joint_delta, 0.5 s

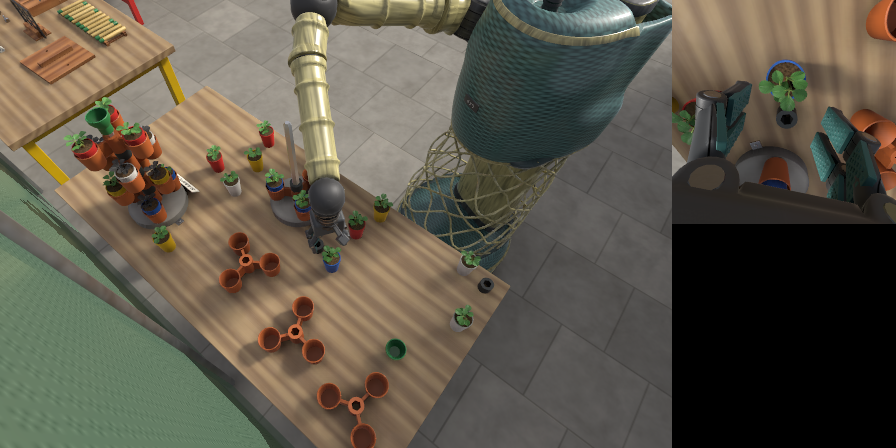R joints 107 9 61 89 109 68 -8, 742 133 144, -1 -4 -100, 98 -18 0, 74. Torso joints 580. Base. Camera 958 610 1129, -23 -45 -86, -89 46 0

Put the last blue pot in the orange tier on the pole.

R490492504494495478520500 B500500500
